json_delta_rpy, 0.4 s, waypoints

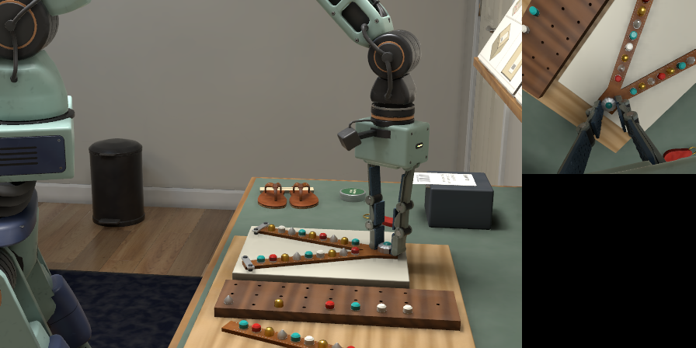R 564 -202 59, 0 -1 -100, -58 82 -1, 26. Base. Camera 119 -1340 498, 20 94 -27, 98 -21 0

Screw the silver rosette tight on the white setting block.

{"arm": {"position": {"x": -0.1, "y": 0.1, "z": 0.0}, "rotation": {"roll": 0.0, "pitch": 0.0, "yaw": -0.1}, "grip": 0.27}, "base": {"forward": -0.8, "left": 0.8, "turn_left": 0.0}}
